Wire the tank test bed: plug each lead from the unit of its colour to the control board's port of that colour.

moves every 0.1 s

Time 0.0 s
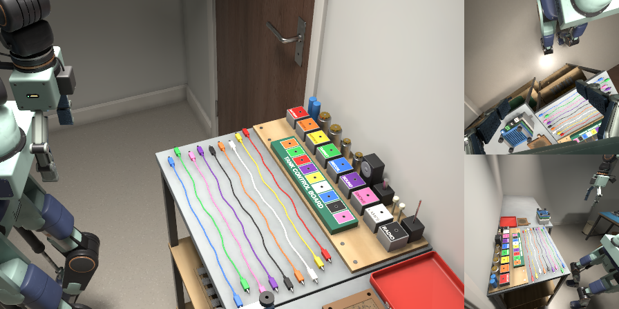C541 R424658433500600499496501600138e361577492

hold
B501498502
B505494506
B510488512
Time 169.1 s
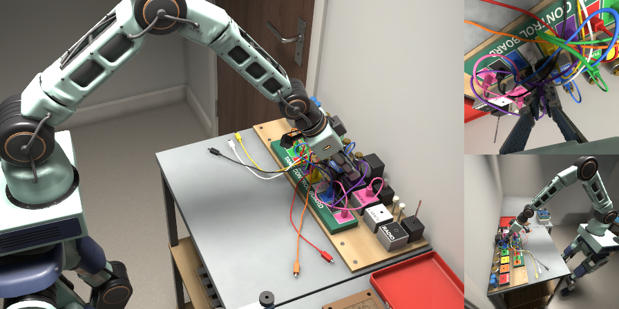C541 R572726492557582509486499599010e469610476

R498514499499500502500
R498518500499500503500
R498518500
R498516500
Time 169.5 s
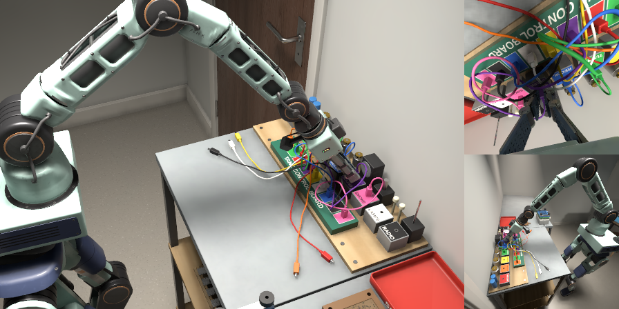C541 R572728492557582508486500599010e470611476

R498508500500500502500
R499504500
R499501500500500501500
R499499500
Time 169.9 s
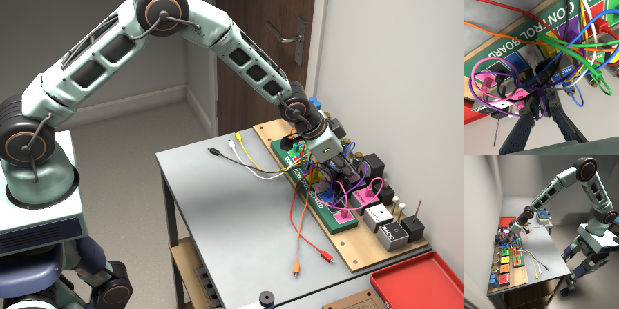C541 R572728492557582508486500599010e469611476

hold
hold
R499499500500500501510
R499499500500500500509
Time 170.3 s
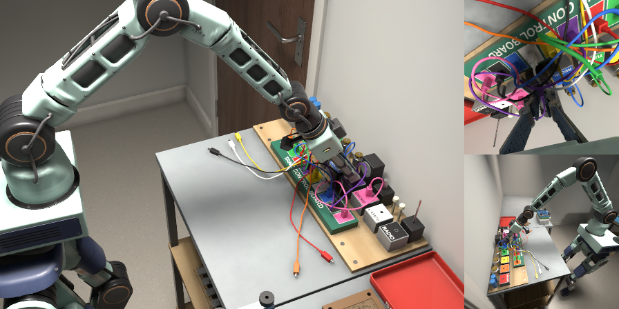C541 R572728492557582508486500599013e469611476

R499499500500500500500
hold
R499497500500500500497
R494491499
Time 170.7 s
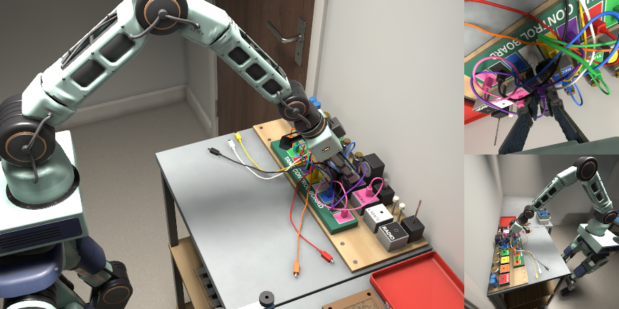C541 R571727492557582508486500599016e469610476

R488483499500501502500
R484474498501502505500
R479470499502503509500
R476468500503505514500
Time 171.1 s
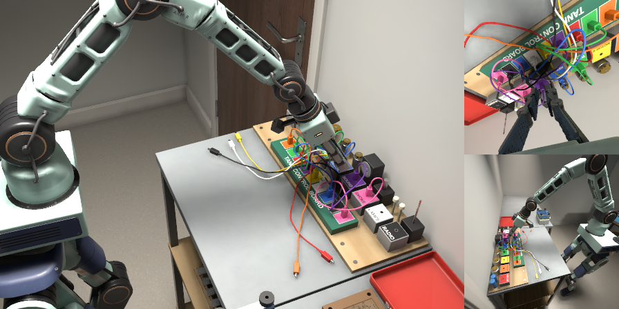C541 R563716491549587508490497599016e462602475

R473472504504506517500
R470479509504506518500
R468485512504506519500
R467490515504506519500
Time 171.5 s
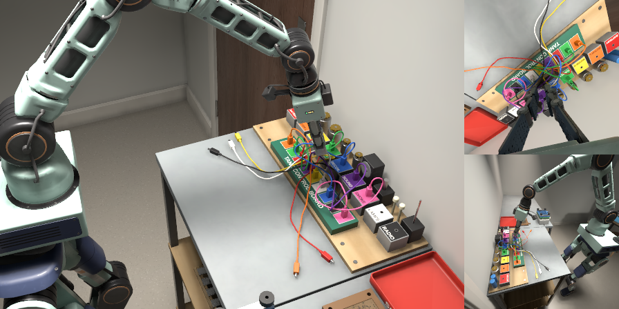C541 R549707495525596510501490599016e456598474

R467494516504507518500
R467496517504507518500
R468498518505506518500
R468501518505506519500
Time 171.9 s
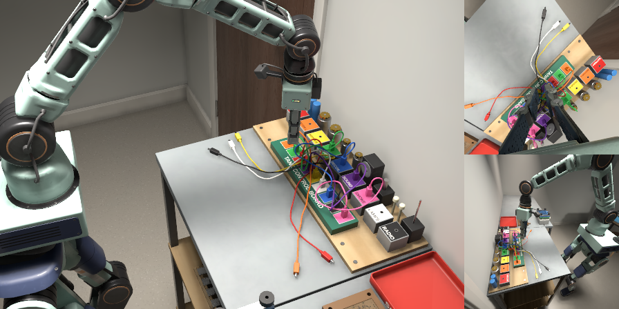C541 R535705502501599515514485598016e457598475

R469503518504506519500
R468503519504506519500
R469504519504506518500
R470506518505507518500
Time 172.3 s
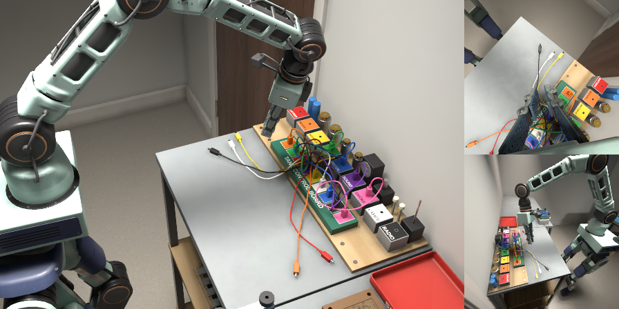C541 R521707510475595521528486595016e461602476

R470509518505507518500
R471510517504506518500
R471514516504506518500
R473518515504506518500
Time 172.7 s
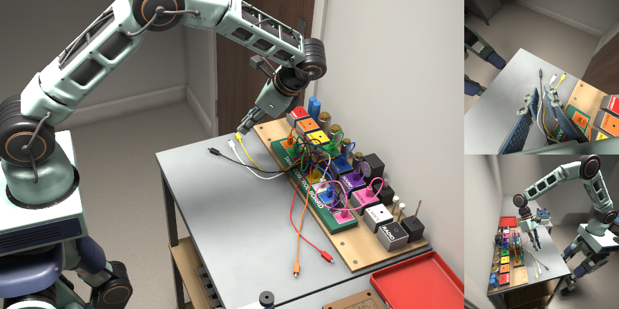C541 R508712517454583530540489591016e467608477

R477524513505506518500
R483530511505506518500
R489535507504507518500
R494537504504507517500
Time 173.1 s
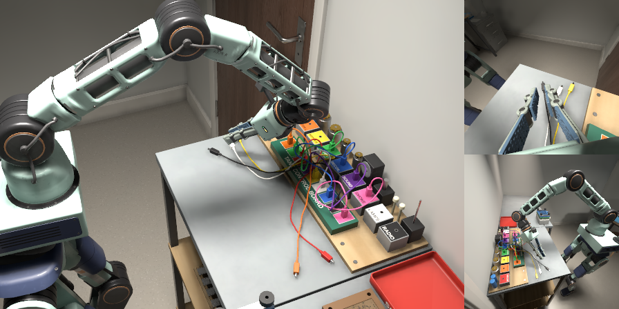C541 R502726522437566540551497586016e478623476

R497532503504505513500
R498525502502503508500
R498517501501502504500
R499510501
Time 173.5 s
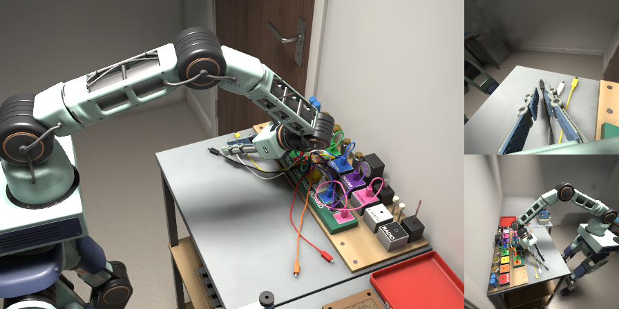C541 R501736522431557545555500584016e485638475

R500505500
hold
hold
hold
R490502507500501500500
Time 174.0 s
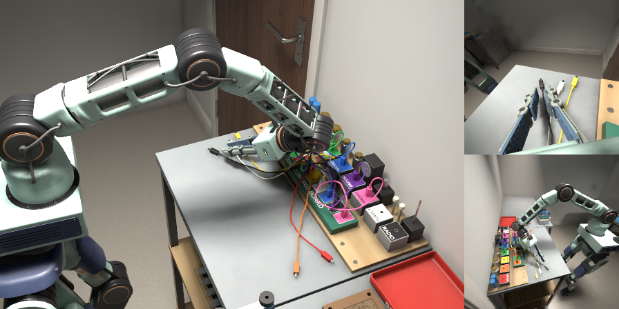C541 R501737522431557545555500584016e485639475

R481505513
R481508513500501500500
R486510509
R491509505
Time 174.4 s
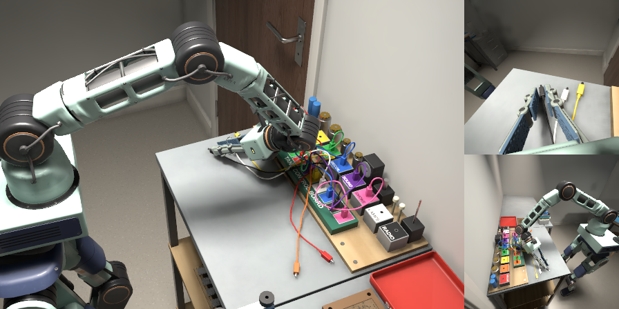C541 R493740527432557546556500583016e484636477

R496507503
R498505502
R499504501
hold
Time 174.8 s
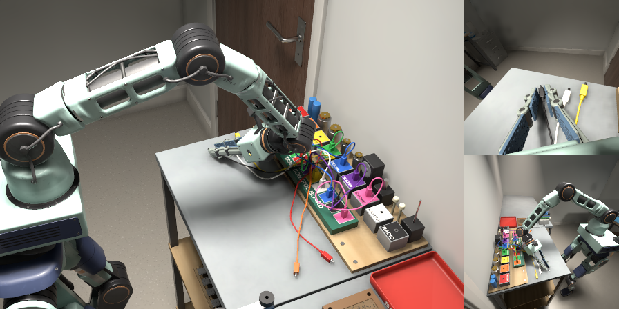C541 R492743528432557546556500583016e484637477

hold
R500501500500500500483
hold
hold
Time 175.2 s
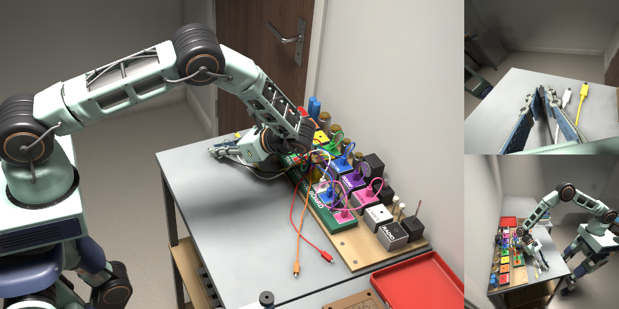C541 R492743528432557546556500583011e484637477

hold
hold
hold
hold
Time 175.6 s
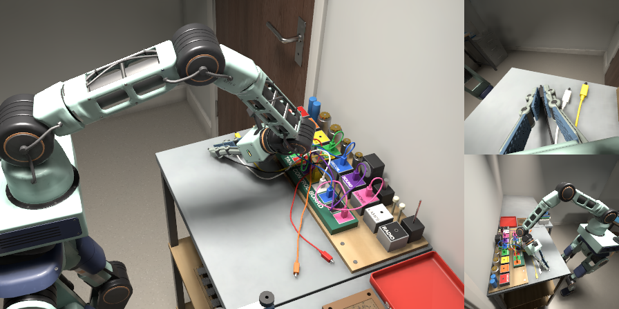C541 R492743528432557546556500583010e484637477

hold
R502494498500500499500
R504487495499500498500
R506475492499498496500
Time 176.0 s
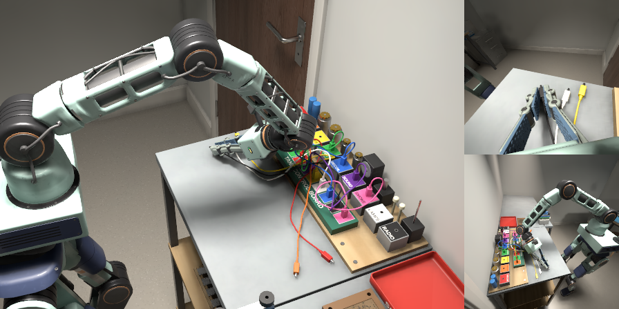C541 R493739526433559545556499583010e483635477

R507467489499496493500
R509460486499494489500
R512456482499493487500
R518459474498493486500
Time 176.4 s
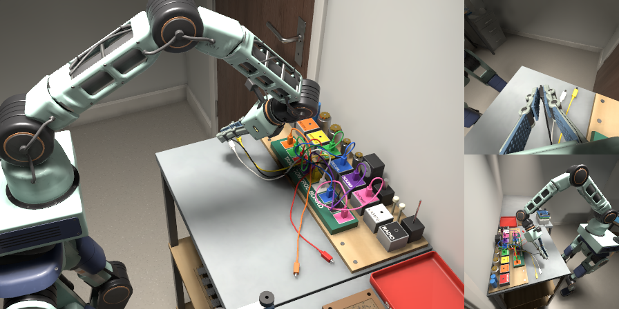C541 R498720519442571539547491588010e475618475

R522468467498493486500
R525476462498492485500
R527480459498492484500
R528486458498492484500
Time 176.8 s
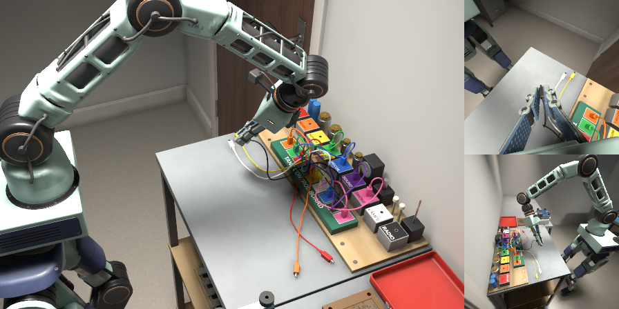C541 R510710502456584531534483593010e467607469

R529489456498492484500
R528492455498492484500
R528494455497492483500
R528495456497492483500
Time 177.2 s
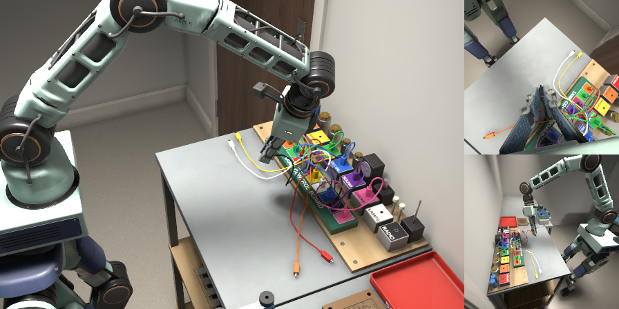C541 R522707483475594524518480596010e463601463

R528496454498492483500
R528498453498493484500
R529498454498493483500
R529499456498492483500
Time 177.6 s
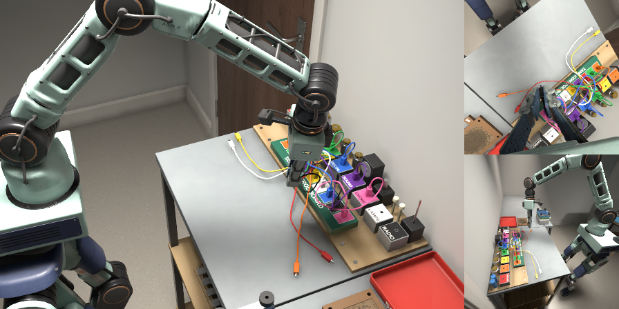C541 R535705463496598521501479598010e460598456

R529499456498492483500
R532500457498493483500
R535501460498493483500
R539502466497492483500
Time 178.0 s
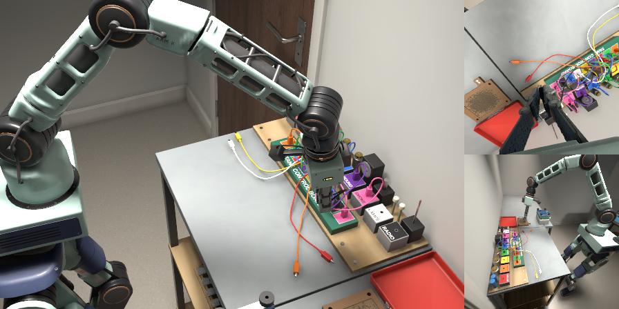C541 R550706444518597519484484597010e459599448

R543504472498492483500
R546506489498493483500
R548510505498493482500
R546515517498493482500
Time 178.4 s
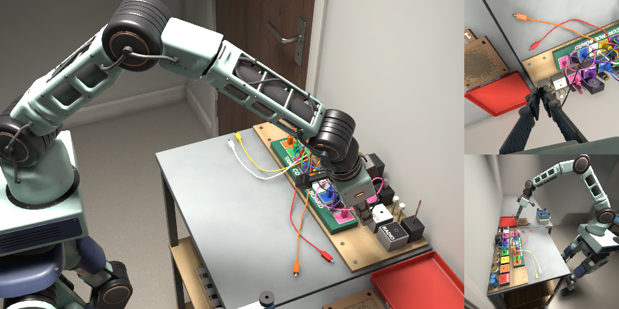C541 R570709442539590520470493595010e465605441

R544519520498493483500
R538524517499495487500
R530525515500496491500
R521520512
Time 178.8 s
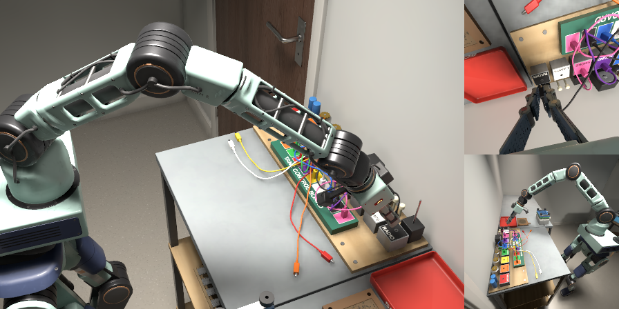C541 R585719448552582522462500592010e472615438

R513513508
R508507506
R505505504
hold
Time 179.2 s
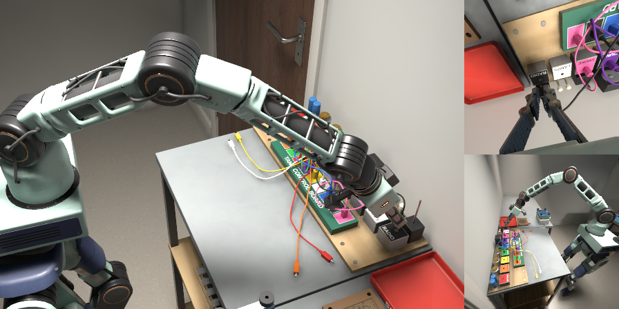C541 R588722450553582522462500592010e476620439

hold
R500500500500500499500
hold
hold
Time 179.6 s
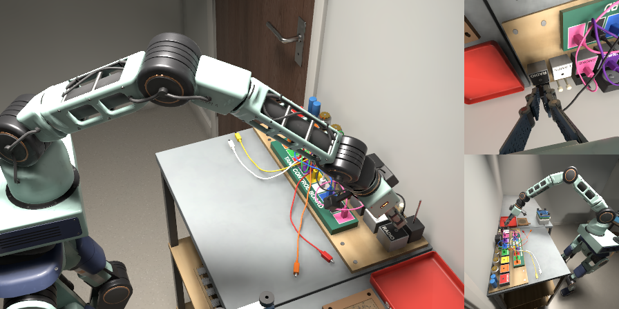C541 R589722450553582522462500592010e476620438

R499505501
R499510501
R499510500
R500507500
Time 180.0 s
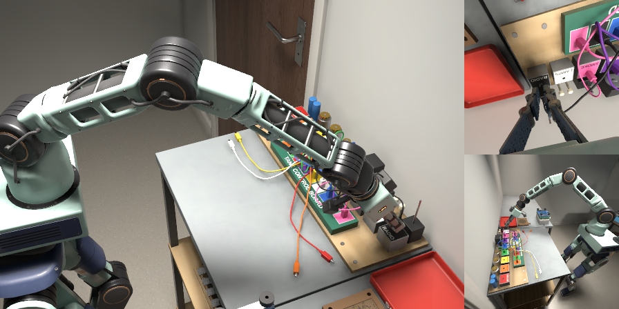C541 R588725450553582522462500592010e477622438

R499505500
R500506500500500501500
R499508500
R499510500499500502500
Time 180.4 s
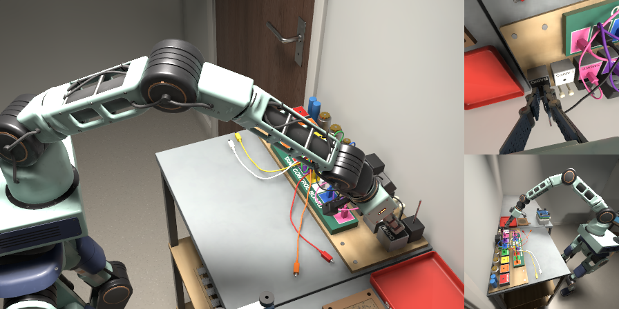C541 R588727450553582522462500592010e477623438

R498515500
R498519499
R498519499
R498516499
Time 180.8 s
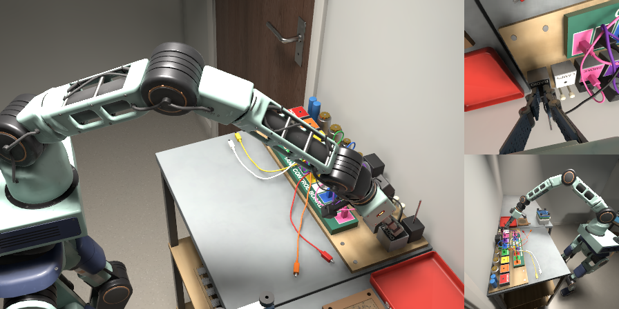C541 R588728450554581522462501592010e478624437

R498509499
R499505500500500502500
R499502500
R499500500500500501500
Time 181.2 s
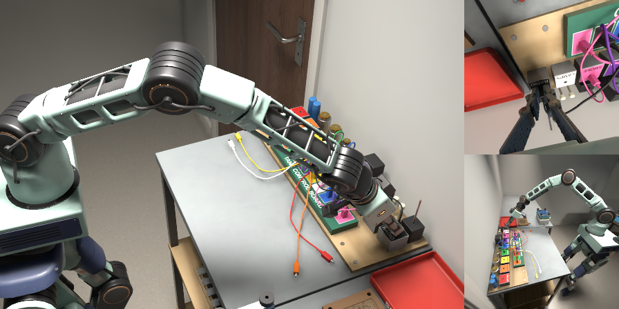C541 R588728450553582522462500592010e478624437

hold
hold
R499500500500500500510
R499500500500500500509
hold
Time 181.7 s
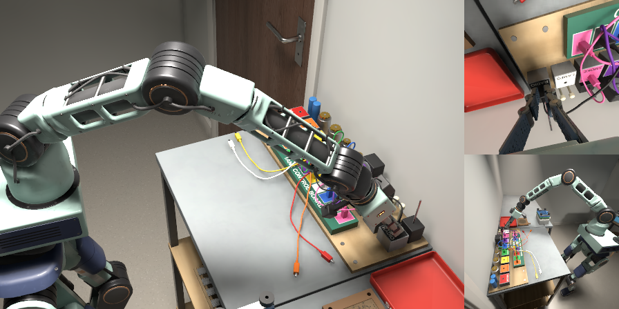C541 R588729450553582522462500592017e477623437

R501499500
R499496499500500500497
R495492498
R490484496499499501500
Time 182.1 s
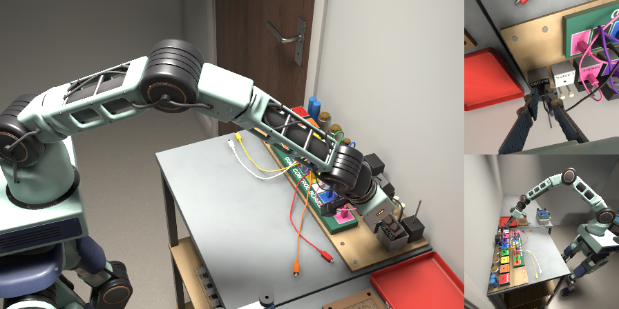C541 R587727450553582522462500592016e476622437

R485477494497498503500
R484472493493496506500
R485475495489493509500
R485477496487492510500
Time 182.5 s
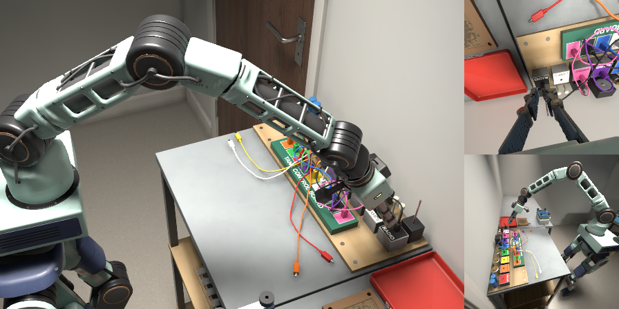C541 R581716447546587517456506590016e472613443

R483480496487492511500
R480482496486491511500
R478487498486491511500
R477491500487492511500
